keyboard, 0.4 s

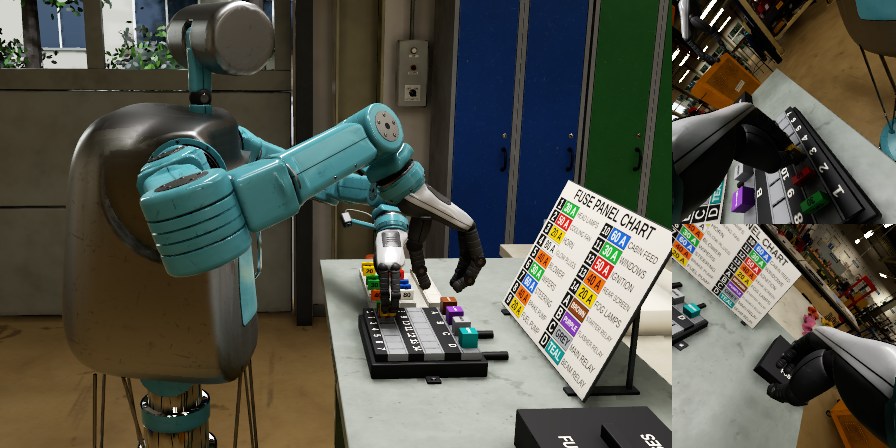R 144 313 967, 0 100 0, 100 0 7, 27, tips 15 26 124, 21 68 126, 4 68 125. L 99 478 1323, 1 100 -8, -6 8 99, 3, tips 15 -39 124, 20 -57 125, 4 -57 125. Base. Camera 559, 0 24 97, 100 -1 0

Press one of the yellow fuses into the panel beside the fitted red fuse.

L> f18 w1 x3 thumb 0 -1 0 index 0 1 -1
